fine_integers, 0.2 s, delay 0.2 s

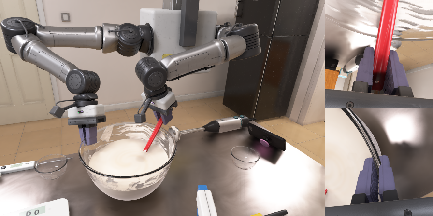R 366 -441 133, 41 -4 -91, -57 -79 -22, 6. L 369 -203 172, -17 33 -93, -89 -46 0, 17. Camera 971 -460 517, -83 34 -43, 37 93 3
36572,-44131,13283,-28172,9681,-6342,615,36903,-20287,17250,-24778,15148,4762,1656

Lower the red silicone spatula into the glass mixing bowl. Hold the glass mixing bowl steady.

36418,-44372,13211,-28309,9759,-6313,2,36847,-20340,17244,-24789,15161,4755,3772
